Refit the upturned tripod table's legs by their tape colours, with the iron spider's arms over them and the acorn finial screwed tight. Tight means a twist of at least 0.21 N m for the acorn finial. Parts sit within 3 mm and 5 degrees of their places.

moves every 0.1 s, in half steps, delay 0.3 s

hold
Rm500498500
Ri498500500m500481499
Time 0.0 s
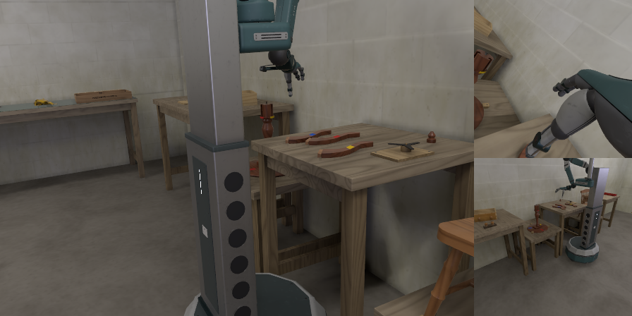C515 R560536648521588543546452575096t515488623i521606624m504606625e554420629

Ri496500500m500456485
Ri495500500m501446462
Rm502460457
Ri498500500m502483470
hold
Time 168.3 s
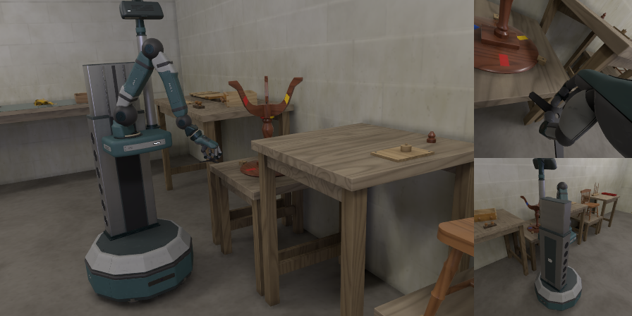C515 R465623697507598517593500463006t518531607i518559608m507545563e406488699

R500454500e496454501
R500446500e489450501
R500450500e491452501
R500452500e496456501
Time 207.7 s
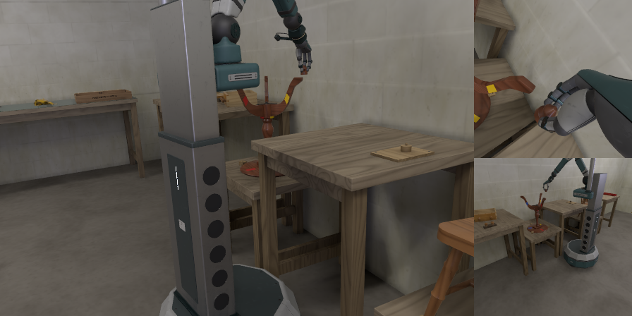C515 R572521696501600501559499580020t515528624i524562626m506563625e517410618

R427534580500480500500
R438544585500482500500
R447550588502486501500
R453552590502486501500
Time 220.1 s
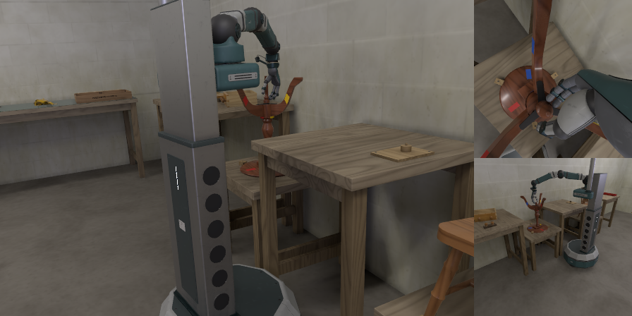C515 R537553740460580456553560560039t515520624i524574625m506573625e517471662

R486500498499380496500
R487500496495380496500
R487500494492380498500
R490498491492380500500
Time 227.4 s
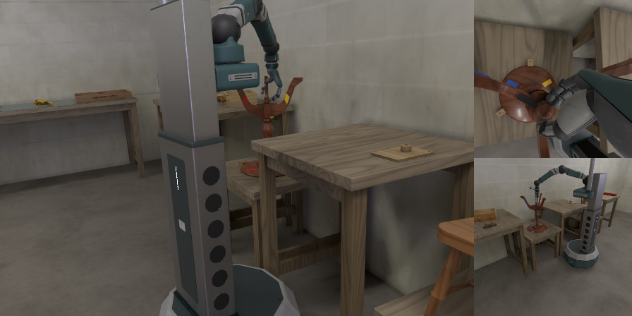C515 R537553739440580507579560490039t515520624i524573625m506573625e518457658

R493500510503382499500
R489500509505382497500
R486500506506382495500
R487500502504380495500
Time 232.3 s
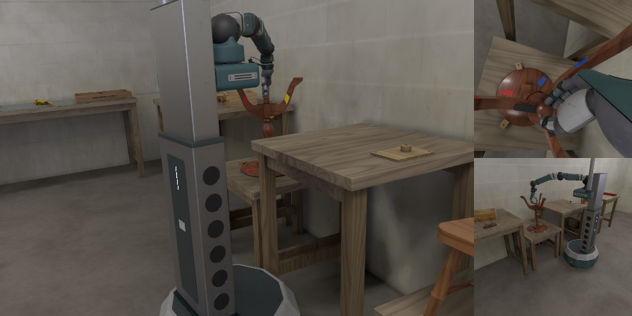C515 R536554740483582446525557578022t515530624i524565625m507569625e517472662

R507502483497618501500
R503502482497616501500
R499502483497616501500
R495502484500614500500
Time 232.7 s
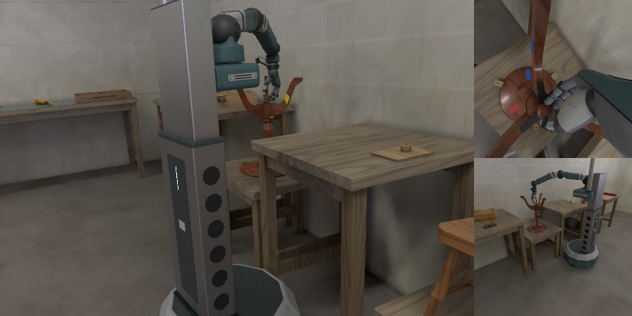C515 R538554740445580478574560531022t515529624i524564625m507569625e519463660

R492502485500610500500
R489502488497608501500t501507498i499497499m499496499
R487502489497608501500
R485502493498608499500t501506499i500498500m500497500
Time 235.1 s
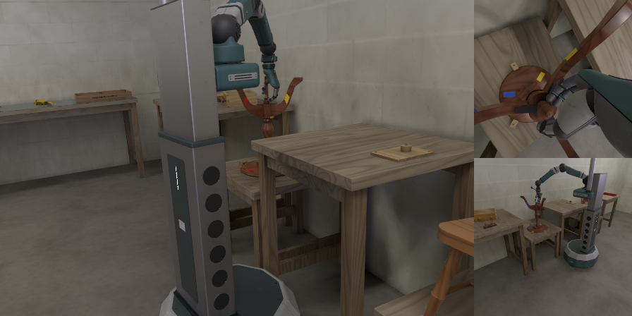C515 R537553738451580535564560453038t515521624i524574625m507574625e517452657

R498500512500384500500
R494500513502384501500
R492500512503384499500
R489500509505382497500
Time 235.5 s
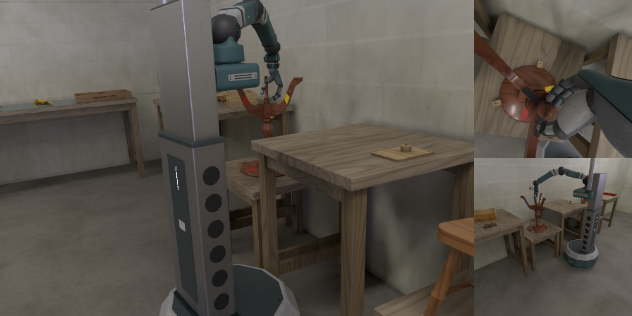C515 R537553739441580488578560515038t515520624i524574625m507574625e519463660

R488500505506380495500
R487500502506380494500
R485502500502380494500
R486500498499380496500
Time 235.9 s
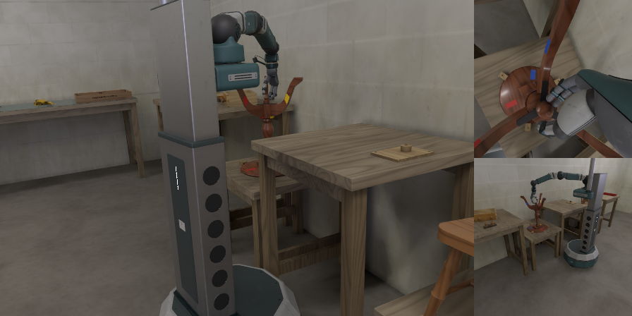C515 R537553740471581449539558571038t515520624i524574625m507574625e517472662

R487500496495380496500
R487498494492380500500
R490500491492380500500
R493500489496380501500
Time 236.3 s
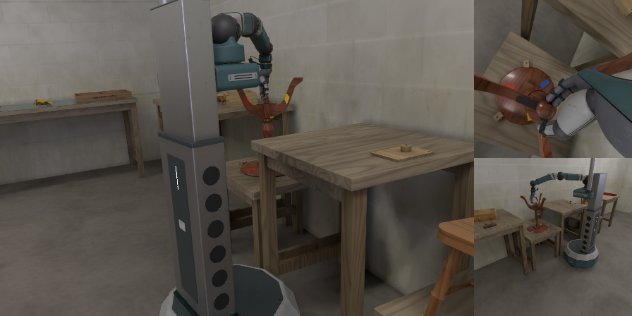C515 R536553740523582448472557577038t515520624i524574625m507574625e512472663

R494498486498382499500
R497498484500384500500
R502498486500386500500
R504500487498388499500
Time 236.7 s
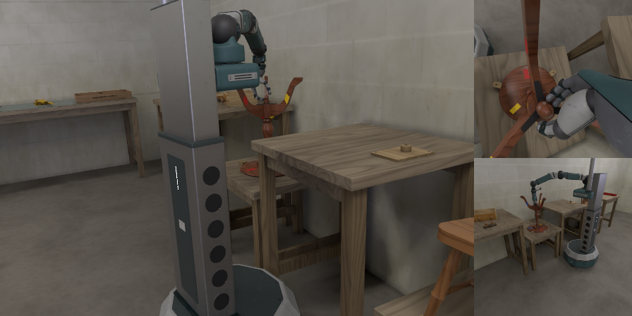C515 R535553739557580482424560525038t515520624i524574625m507574625e509464663

R506500487498388499500
R508500488498392499500
R509498492500412500500
R508500496500434500500
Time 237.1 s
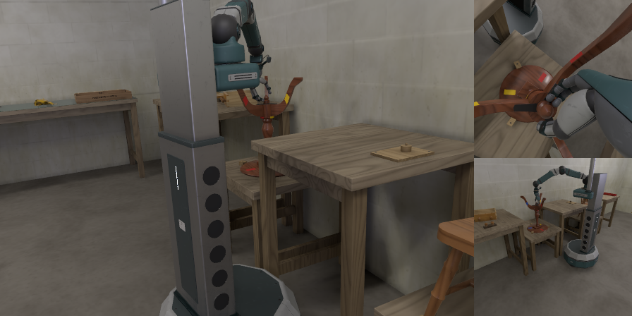C515 R535553738552580530431560460038t515520624i524574625m507574625e509453659

R503500499500464500500
R500500500500486500500
hold
hold
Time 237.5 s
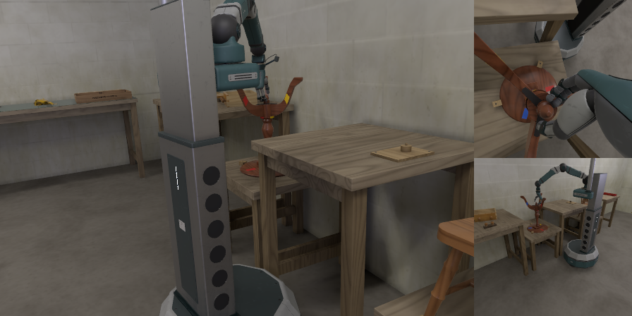C515 R536553738527580554465560429038t515520624i524574625m507574625e510449658

Rt500504500i500496500m500496500
R502502501
R500504500t500504500i500496500m500496500
R500506500t500503500i500496500m500496500
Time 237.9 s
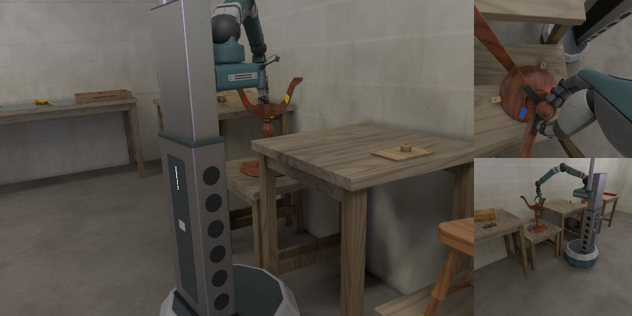C515 R536553738525580555467560428037t515521624i524573625m507573625e510449658

R500504500t500503500i500496500m500501500
R501504503500506500500t500503500i500496500
R499504504500526500500t500503500i499500500
R496502505500550500500t500503500m500502501
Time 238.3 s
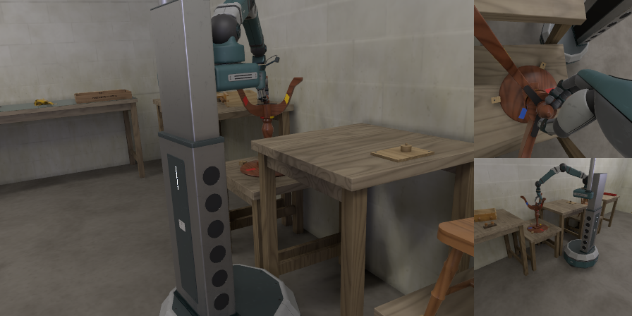C515 R536554738525580555466560428028t515526624i524568625m507569625e510449658

R493502508500576500500t500503500
R492502512500598500500t499500500i500499500m500501501
R493504515500610500500t500504499i500496499m499498500
R495504515500614500500
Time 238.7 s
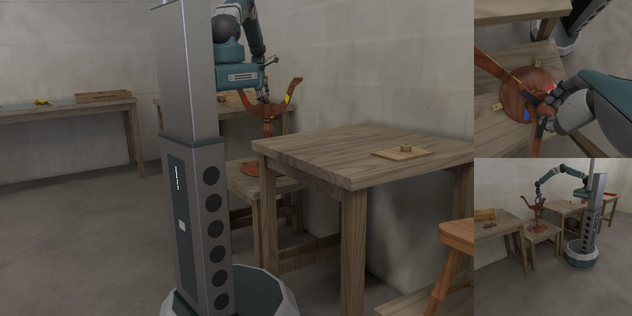C515 R536554738542580543444560443025t516529624i523568625m507570624e509452659

R500502515503616499500
R503502516503616499500t501504499
R506502514503618499500
R510502514504620499500
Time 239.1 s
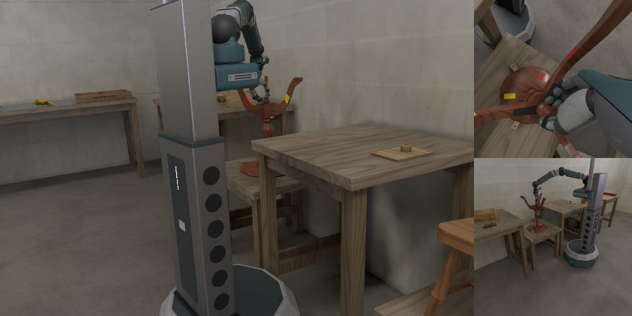C515 R535554739560580498420560501023t515529624i524566625m506569625e509462662

R513502511506620500500t501505499m500498500
R515502507508622500500m500499500
R516502503508622502500t501503499
R518502502505622504500t501504499
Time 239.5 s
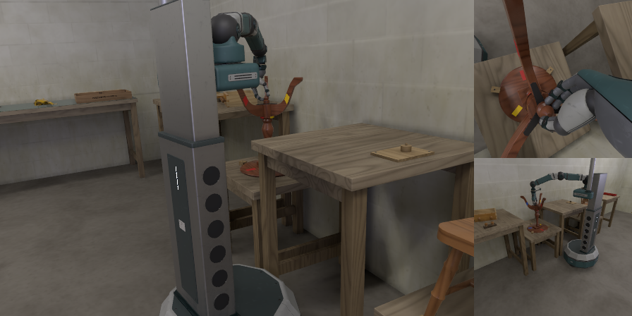C515 R535554740539580455449559563023t515530624i524566625m506569625e511474664

R517502499501622504500t501503500
R518502495496622505500
R517502493494622505500t501503499
R514502490494620505500
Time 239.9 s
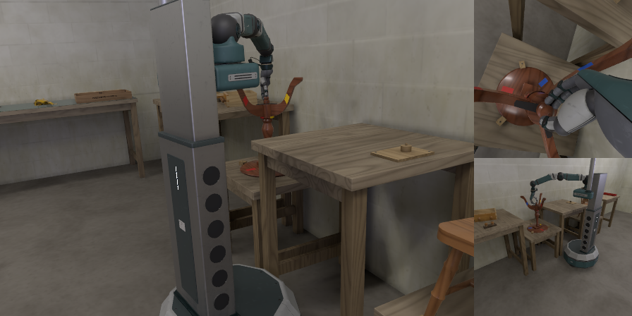C515 R536554740489582444517557581023t515530624i524566625m506569625e516473663

R511502487497618503500t500506499i499496500m500497500
R507502485497618501500t500506499
R502502482499616502500t500505499
R499502483499614502500
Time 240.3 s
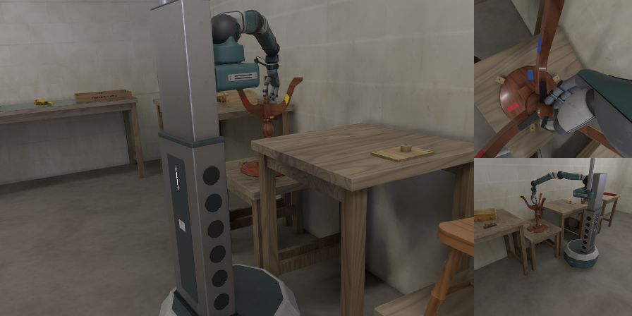C515 R538555740447580472570560538023t515529624i524565625m506569625e519467661

R495502484497612501500m500498499
R492502485497610501500
R490502486497610501500
R487502489498608499500
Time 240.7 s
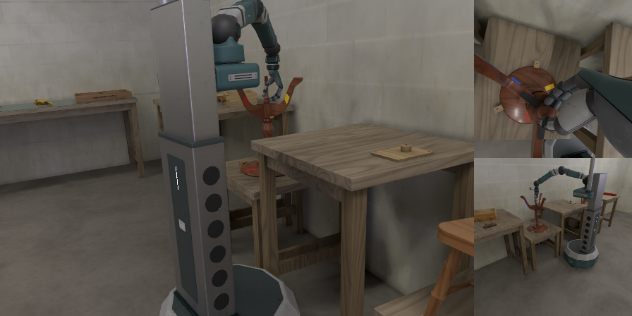C515 R538554739444580521575560473023t514529624i524565625m506569625e518455658

R483502493498608499500
R485502495500604500500
R485502500500586500500
R487502502498564499500
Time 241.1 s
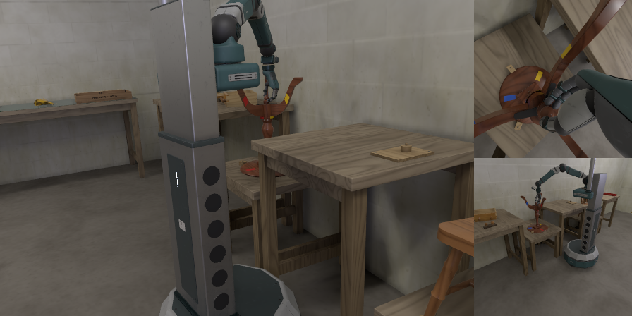C515 R537555738476580555532560427023t514529624i524565625m506569625e514449656

R492502504498536499500
R495502503500512500500
hold
hold
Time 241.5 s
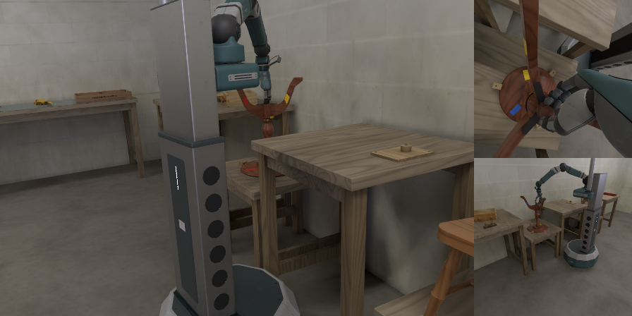C515 R537555737504580559494560420023t514529624i524565625m506569625e512449657

R497500503t501506499
R497498503500496500500t501502499i500500499m500499500
R501496503500476500500t501496500i500505500m500503501
R504494501500450500500t500491500i500508500m500505501
R508494502502424501500
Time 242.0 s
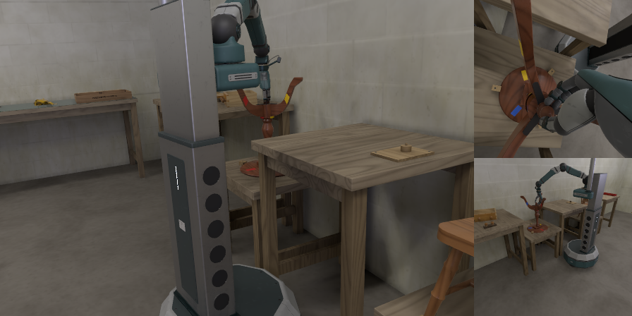C515 R537554737505580559494560420023t514529624i524565626m506569625e512449657

R511496504502406501500t500494500
R513498506500396500500
R510500509500394500500
R507502511500394500500
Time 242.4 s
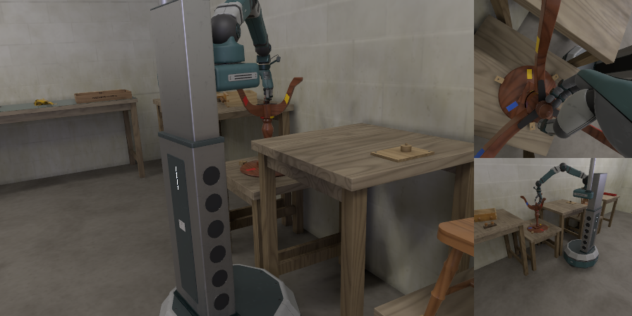C515 R537553738480580556527560425036t515522624i524573625m506573626e514448656

R507500511502392501500
R505500512502390501500
R502500513502388501500
R498500514500388500500
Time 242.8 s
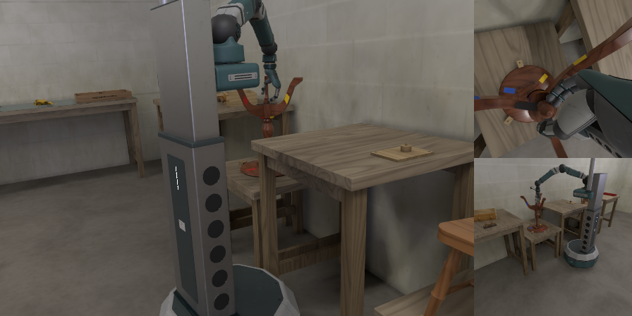C515 R537554738446580526572560465038t515520624i524573625m506574626e518455658

R494500513502386501500
R493500510503384499500
R491500508505384497500
R488500505506384495500
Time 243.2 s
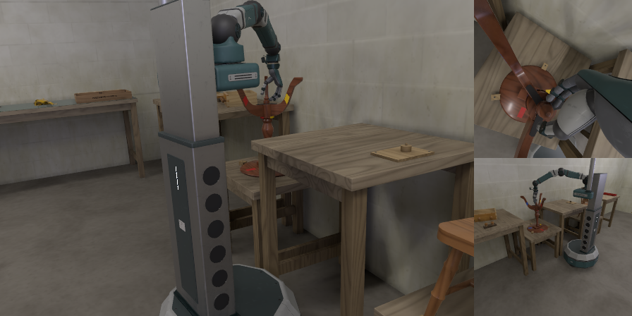C515 R537553739444580478574560528038t515520624i524573625m506574626e518466661

R486500504506382495500
R485500502504382495500
R486500498499382496500
R487498496495382496500
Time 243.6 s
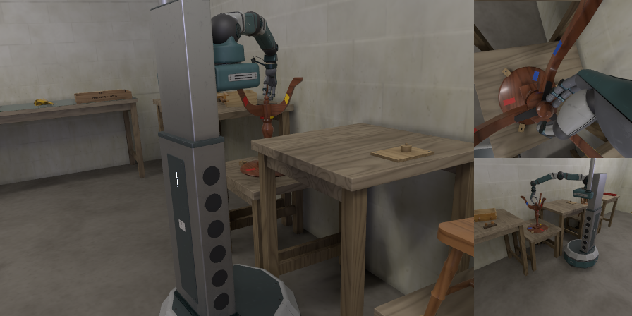C515 R537554740481582446528557577038t515520624i524574625m506574626e516472662

R487500494492382498500
R490500493494382498500
R493500489494384500500
R493498487496384501500
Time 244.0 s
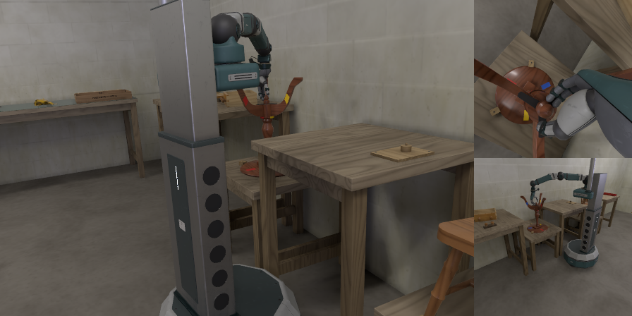C515 R536554740531581451460558571038t515520624i524574625m506574626e512472664

R496498486498386499500
R500498485500386500500
R503500484500388500500
R506500487500390500500
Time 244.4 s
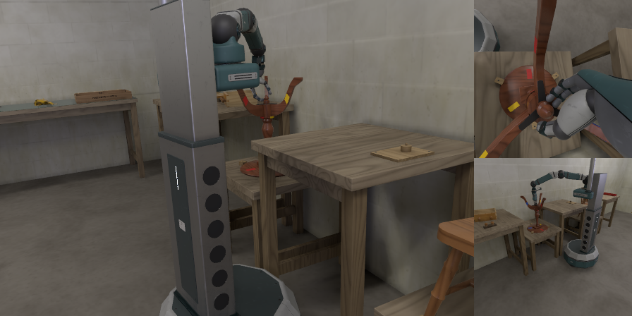C515 R535554739559580489422560515038t515520624i524574625m506574626e509462662

R507498490498394499500
R507498492498412499500
R506500495500434500500
R503500497500464500500
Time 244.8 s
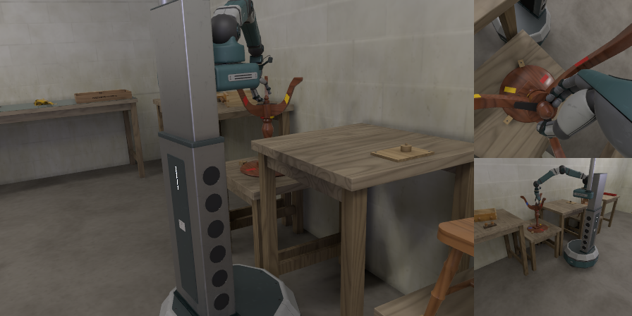C515 R535554738549580536435560453038t515520624i524574625m506574626e509452659

hold
hold
R499500502500500500500
Rt500505500i500495500m500494500
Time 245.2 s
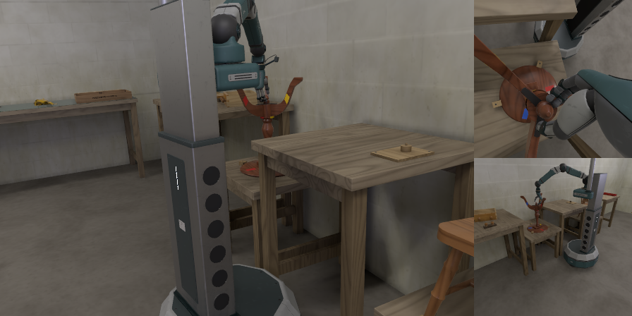C515 R536553738531580552459560431038t515520624i524574625m506574626e510449658

R500502500
R500504500i500495500m500494499
R502504501t500504500i500495500m500499499
R502504501i500495500
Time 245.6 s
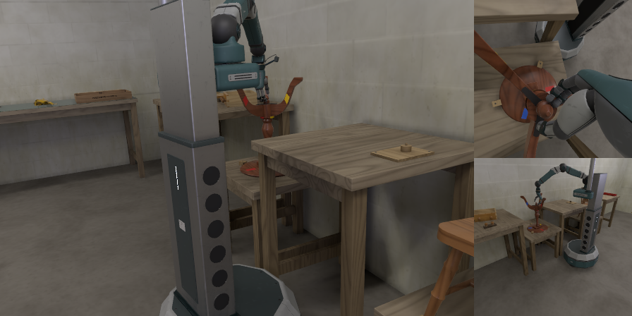C515 R536553738531580552459560431033t515522624i524571625m506571626e510450658

R502506501t500503500i500495500
R501506503500504500500t500504501i499500500m500501501
R499502504500522500500i500501500
R496502507500546500500t500505500
